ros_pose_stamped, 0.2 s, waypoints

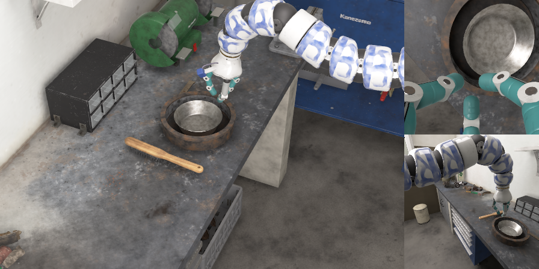R 871 -243 177, 17 -1 -98, 48 -87 9, 19, tips 0 -18 147, 15 9 147, -15 9 147. Camera 290 1172 1400, 30 -68 -67, -91 -41 0
pose: {position: {x: 0.8709, y: -0.2435, z: 0.1773}, orientation: {x: 0.964, y: 0.252, z: 0.084, w: 0.027}}
gripper: {position: 0.0195}
thumb: {thumb_x: 0.0000, thumb_y: -0.0180, thumb_z: 0.1468}
index: {index_x: 0.0153, index_y: 0.0087, index_z: 0.1467}
middle: {middle_x: -0.0153, middle_y: 0.0087, middle_z: 0.1466}

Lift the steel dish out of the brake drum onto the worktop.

pose: {position: {x: 0.8709, y: -0.2434, z: 0.1681}, orientation: {x: 0.964, y: 0.252, z: 0.083, w: 0.027}}
gripper: {position: 0.0197}
thumb: {thumb_x: 0.0000, thumb_y: -0.0175, thumb_z: 0.1467}
index: {index_x: 0.0158, index_y: 0.0085, index_z: 0.1463}
middle: {middle_x: -0.0158, middle_y: 0.0085, middle_z: 0.1463}
